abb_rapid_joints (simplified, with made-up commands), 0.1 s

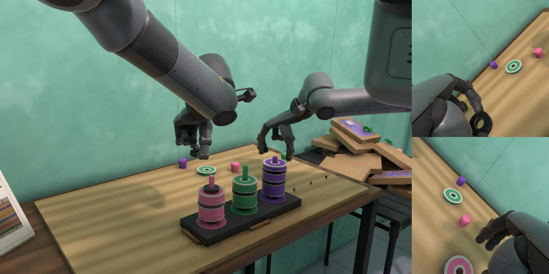R joints 4 48 -37 112 14 -56 46, 519 -227 91, 0 0 -100, 99 10 0, 67, tips 17 4 124, 27 88 125, 6 88 125, -13 40 66. L joints 74 59 -107 120 19 -51 97, 516 72 156, 1 0 -100, -96 26 -1, 16, tips 17 -24 108, 26 -67 109, 6 -45 64, -13 -42 57. Torso joints 757. Camera -78 561 447, 72 -63 -31, -66 -75 0
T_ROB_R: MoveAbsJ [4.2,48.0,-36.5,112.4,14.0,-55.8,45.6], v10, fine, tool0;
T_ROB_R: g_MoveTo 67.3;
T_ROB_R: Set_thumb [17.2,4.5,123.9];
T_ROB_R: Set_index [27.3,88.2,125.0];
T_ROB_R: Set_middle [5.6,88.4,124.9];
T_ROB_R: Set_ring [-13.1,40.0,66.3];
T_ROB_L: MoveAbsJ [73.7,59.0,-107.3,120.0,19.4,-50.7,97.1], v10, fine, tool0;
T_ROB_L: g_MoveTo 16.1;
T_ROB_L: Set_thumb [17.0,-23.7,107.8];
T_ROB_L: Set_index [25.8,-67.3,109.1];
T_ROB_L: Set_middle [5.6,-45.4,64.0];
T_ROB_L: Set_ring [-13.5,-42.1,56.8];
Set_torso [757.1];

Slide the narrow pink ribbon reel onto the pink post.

T_ROB_R: MoveAbsJ [3.9,47.5,-36.7,110.6,13.1,-54.3,45.9], v150, fine, tool0;
T_ROB_R: g_MoveTo 67.9;
T_ROB_R: Set_thumb [17.3,3.7,123.9];
T_ROB_R: Set_index [27.8,88.3,125.0];
T_ROB_R: Set_middle [5.6,89.1,124.9];
T_ROB_R: Set_ring [-13.1,39.8,66.6];
T_ROB_L: MoveAbsJ [75.5,57.1,-108.1,126.4,18.9,-55.3,97.9], v400, fine, tool0;
T_ROB_L: g_MoveTo 1.1;
T_ROB_L: Set_thumb [17.4,-29.7,105.2];
T_ROB_L: Set_index [24.9,-58.6,105.5];
T_ROB_L: Set_middle [5.6,-45.4,63.9];
T_ROB_L: Set_ring [-13.4,-42.2,56.7];
Set_torso [751.6];
